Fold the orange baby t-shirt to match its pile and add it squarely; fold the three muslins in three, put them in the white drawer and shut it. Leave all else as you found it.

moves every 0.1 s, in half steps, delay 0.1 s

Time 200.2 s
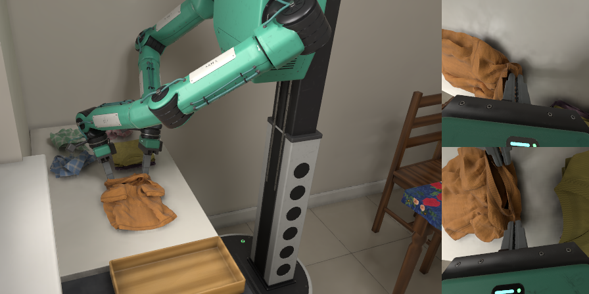C529 R446707565491593464463530588002e438620669 L420706552530593478463533587003e476617519

R499508506496500498500 L504498496500500500500
R502502500
hold
hold
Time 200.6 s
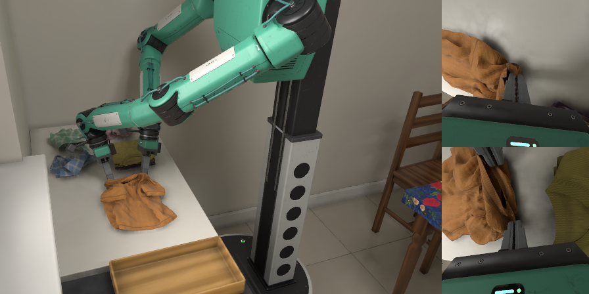C529 R445709567492592461463534587002e439620671 L420707552530593478463533587003e476617520

hold
hold
R504498498
R504498496 L502496496
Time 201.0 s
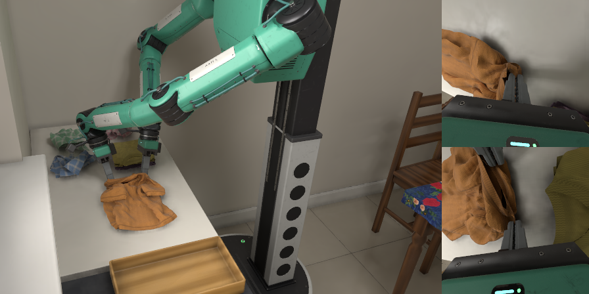C529 R445709567492592461463534587002e439620671 L420707552530593477463533587003e476617520

hold
hold
L504498498
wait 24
R502496500500500502518 L504498498500500500517
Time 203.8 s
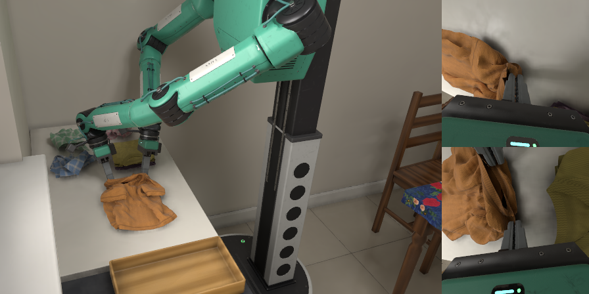C529 R445709567492592461463534587002e439620671 L420707552530593478463533587003e476617520

R500494502 L504500500502500500500
hold
R500496500502500502500
R502492502506500503500 L502492500504502500500
